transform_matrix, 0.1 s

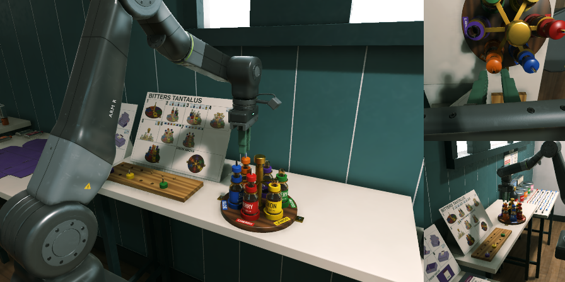R 588 -123 172, 0 0 -100, -100 -7 0, 20. Base. Camera -147 -441 494, 81 47 -35, 49 -87 -2
matrix: 0.069 -0.998 0.000 0.588 -0.998 -0.069 0.002 -0.123 -0.002 0.000 -1.000 0.172; gripper: 0.020
base: 0.000 0.000 0.000

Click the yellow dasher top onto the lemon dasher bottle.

matrix: 0.070 -0.998 -0.001 0.581 -0.998 -0.070 0.002 -0.083 -0.002 0.001 -1.000 0.183
